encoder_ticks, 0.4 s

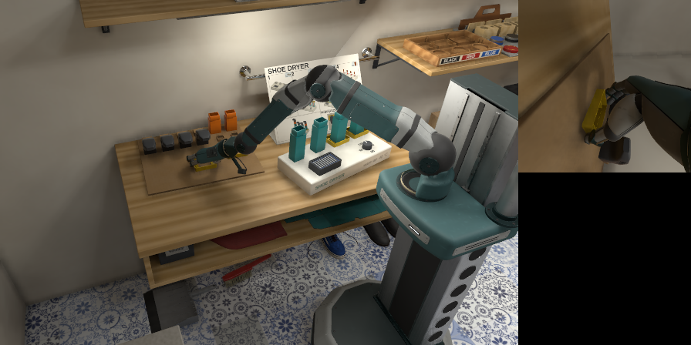R joints 47 61 83 -23 -53, 542 -553 826, -2 -69 -73, 99 -13 9, 75, tips 15 1 125, 24 92 125, 6 90 125. Torso joints 628. Base. Camera 819 663 1751, -30 -73 -62, -93 37 1
2588,2741,2997,1790,1441,75,15,1,125,24,92,125,6,90,125,628,0,0,2048

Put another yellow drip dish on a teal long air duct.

2576,2695,3014,1826,1440,60,16,14,125,24,84,126,6,86,124,628,0,0,2048
